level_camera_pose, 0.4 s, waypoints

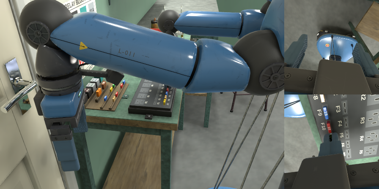R 77 431 801, 0 100 0, -98 0 21, 4. L -139 315 359, 0 100 0, -5 0 100, 94. Base. Camera 1303, -2 51 86, 100 4 0
R519608450500600500402500521004 L465579340500600500495500600094 B500500500

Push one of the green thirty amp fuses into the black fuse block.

R519609450500600500402500521000
